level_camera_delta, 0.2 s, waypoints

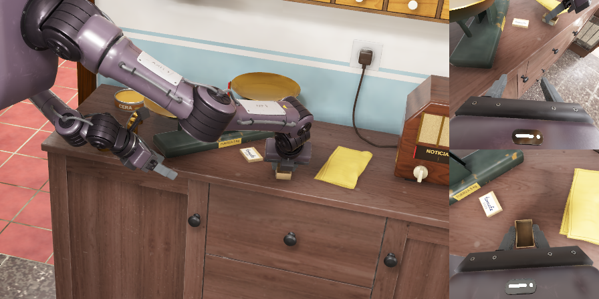R 218 981 1665, 3 78 62, 100 0 -5, 37. L -87 971 1612, 69 63 35, 46 0 -89, 73. Camera 1010, 3 49 87, 100 -6 0

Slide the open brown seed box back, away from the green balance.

R499505500500500500498 L500500500
